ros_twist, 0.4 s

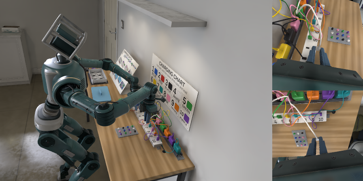R 457 -370 177, 0 0 -100, 18 -98 0, 11. L 495 -112 80, 1 -66 -75, -100 -1 0, 16. Base. Camera 54 -1257 910, 30 82 -49, 95 -31 6

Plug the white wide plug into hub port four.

right_twist: {linear: {x: 0.000, y: 0.000, z: 0.000}, angular: {x: 0.00, y: 0.00, z: 0.00}}
right_gripper: {position: 0.000}
left_twist: {linear: {x: 0.005, y: -0.001, z: -0.014}, angular: {x: 0.00, y: -0.01, z: -0.01}}
left_gripper: {position: 0.000}
cmd_vel: {linear: {x: 0.000, y: 0.000}, angular: {z: 0.000}}
